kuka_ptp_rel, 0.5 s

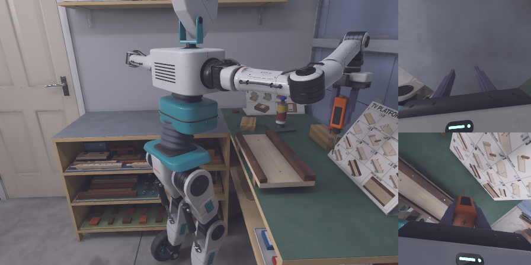R joints 97 92 -77 99 -87 111 9, 336 -533 258, -2 0 -100, -2 -100 0, 42. L joints 64 97 -76 127 85 -79 -42, 298 418 102, 0 0 -100, 96 29 0, 60. Torso joints 384. Base. Camera -564 -912 542, 55 75 -36, 80 -60 -2

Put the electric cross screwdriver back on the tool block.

R: PTP_REL {A1 -0.11, A2 -0.52, A3 -0.12, A4 -0.43, A5 -0.13, A6 -0.04, A7 0.07}
R: GRIP(31.7)
L: PTP_REL {A1 -0.05, A2 -0.53, A3 0.00, A4 -0.56, A5 0.00, A6 -0.17, A7 -0.07}
SET_base({forward 9.0, left 0.0, turn_left 2.80})
